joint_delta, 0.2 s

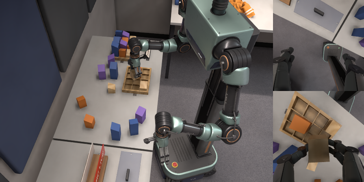R joints -8 6 115 6 -106 -101, 371 -259 136, 0 0 -100, -24 97 0, 42, tips 0 -30 145, 12 29 147, -12 29 147. L joints 2 30 116 33 -114 104, 404 342 221, 0 0 -100, 0 -100 0, 126, tips 0 75 145, 12 -74 147, -12 -74 147. Torso joints 930. Base. Camera 664 883 1365, -16 -62 -77, -97 26 0

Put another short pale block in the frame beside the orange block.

R416588580585510752485t500526491i500478494m500478494 L499501502501500501500 B500500500
